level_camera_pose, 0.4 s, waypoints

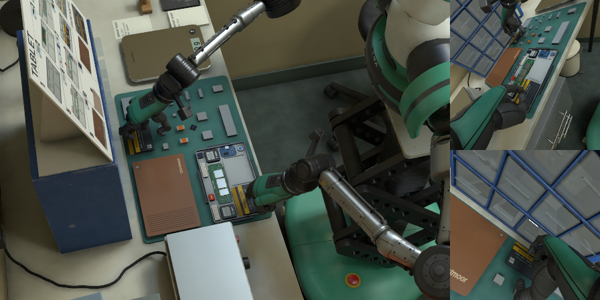R -176 1350 993, 1 100 0, -97 0 -24, 34, tips 15 13 110, 15 81 111, 6 43 74, -10 40 66, -21 39 60. L 126 1333 790, 14 99 -4, 95 -15 -28, 0, tips 32 -78 94, 29 -109 121, 5 -41 64, -10 -38 59, -22 -37 55. Base. Camera 1370, 1 82 58, 100 -1 0
R456837498501600500403500476034t500500500i500500500m500500500r500500500l500500500 L532833447514599496595485472000t500500500i500500500m500500500r500500500l500500500 B500500500

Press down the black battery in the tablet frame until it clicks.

R458840499501600500403500476034m500501499r500500499 L532836447514599496595486472000i500501500r500501500l501500500
